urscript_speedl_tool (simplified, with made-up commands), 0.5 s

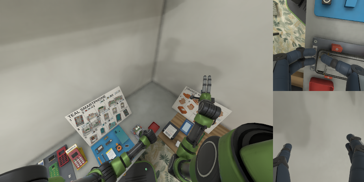R 470 433 457, 34 -20 92, -33 -94 -8, 126, tips 0 -75 146, 12 74 147, -12 74 147. L 74 922 229, 11 99 -11, -70 15 70, 9, tips 0 13 128, 12 -14 130, -12 -13 130. Base. Camera 1707, 0 73 68, 100 0 0

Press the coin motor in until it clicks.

right: speedl(in_tool([0.001, 0.000, 0.000, 0.00, 0.00, 0.00]), a=5)
right: rq_move(0)
right: set_thumb([0.000, 0.000, 0.000])
right: set_index([0.000, 0.000, 0.000])
right: set_middle([0.000, 0.000, 0.000])
left: speedl(in_tool([0.001, 0.001, 0.006, 0.00, 0.00, 0.00]), a=5)
left: rq_move(227)
left: set_thumb([0.000, 0.006, 0.004])
left: set_index([0.000, 0.000, 0.000])
left: set_middle([0.000, 0.000, 0.000])
set_base([0.000, 0.000, 0.000])
